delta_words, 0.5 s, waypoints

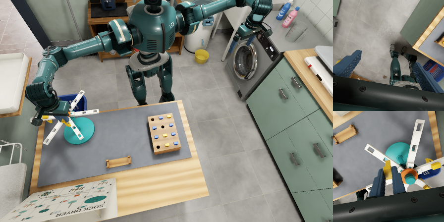R -409 749 356, -1 100 -2, -100 -1 -1, 15. L 426 608 735, 0 100 0, -87 0 -49, 110. Base. Camera 1070, 6 87 49, 100 -7 0

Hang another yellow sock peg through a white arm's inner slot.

R left 82 down 18 near 16 tipaway 1 cw 18 tipright 1 close 15 L right 0 B500500500
